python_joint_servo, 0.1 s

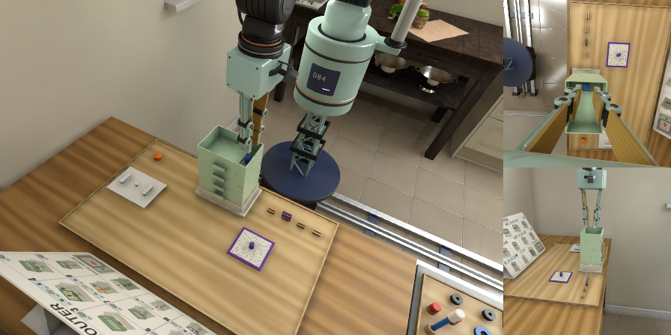R joints 1 38 104 0 37 -86, 792 -14 270, 1 0 -100, 100 -9 1, 27. Torso joints 259. Base. Camera 1316 220 784, -63 -26 -73, -47 88 9
arm.servo_j([0.018, 0.663, 1.818, 0.000, 0.651, -1.497])
arm.gripper.move(0.027)
torso.move(0.259)
base.move(0.000, 0.000, 0.000)

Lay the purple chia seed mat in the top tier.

arm.servo_j([-0.002, 0.672, 1.762, -0.002, 0.702, -1.386])
arm.gripper.move(0.034)
